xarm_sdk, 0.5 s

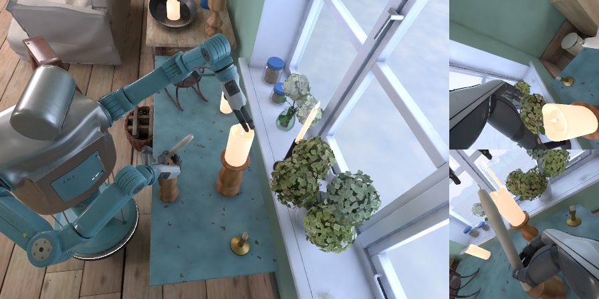R 437 225 1076, -60 71 -38, 79 42 -46, 13, tips 15 29 124, 22 59 126, 5 57 125. L 578 407 1254, 21 37 -91, -86 50 0, 96, tips 15 12 123, 21 -106 124, 4 -106 125. Camera 850 -161 1898, -28 53 -80, 79 61 12
right.set_servo_cartesian([436.6, 225.3, 1076.4, -129.9, -53.5, 74.1])
right.set_gripper_position(118)
right.move_thumb(15.1, 29.4, 124.2)
right.move_index(21.6, 58.7, 125.6)
right.move_middle(4.5, 56.7, 124.7)
left.set_servo_cartesian([577.7, 407.3, 1253.8, 179.7, 25.1, -120.3])
left.set_gripper_position(850)
left.move_thumb(14.9, 11.9, 123.1)
left.move_index(21.5, -105.6, 124.1)
left.move_middle(3.9, -106.0, 125.2)

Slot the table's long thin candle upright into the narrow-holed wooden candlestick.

right.set_servo_cartesian([437.6, 225.1, 1072.8, -130.7, -53.6, 74.7])
right.set_gripper_position(5)
right.move_thumb(17.8, 52.8, 116.2)
right.move_index(20.1, 41.7, 118.6)
right.move_middle(4.2, 50.8, 122.1)
left.set_servo_cartesian([577.4, 407.1, 1254.0, 179.7, 25.1, -120.3])
left.move_thumb(15.0, 12.5, 122.4)
left.move_index(21.4, -105.7, 123.7)
left.move_middle(4.0, -105.9, 125.3)
